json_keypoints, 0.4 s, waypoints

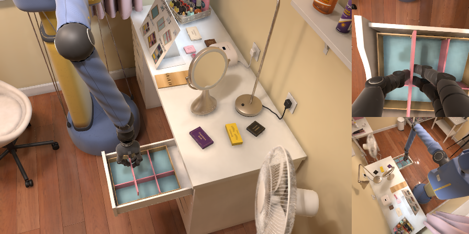R 215 -789 106, 0 0 -100, 99 16 0, 0, tips 0 -10 175, 15 12 177, -15 12 178. Base. Camera 291 -1693 1558, 10 62 -77, 99 -14 2
{"arm": {"points": [214.9, -788.9, 225.7, 204.7, -790.9, 105.7, 224.5, -787.8, 105.7], "thumb": [0.0, -9.7, 175.4], "index": [15.2, 11.8, 177.3], "middle": [-15.2, 11.6, 177.7]}, "base": [0.0, 0.0, 0.000]}

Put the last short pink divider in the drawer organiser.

{"arm": {"points": [202.0, -779.4, 208.3, 203.8, -790.2, 88.4, 223.5, -786.7, 90.1], "thumb": [0.0, 8.7, 165.5], "index": [15.2, -3.6, 170.7], "middle": [-15.2, -6.2, 169.7]}}
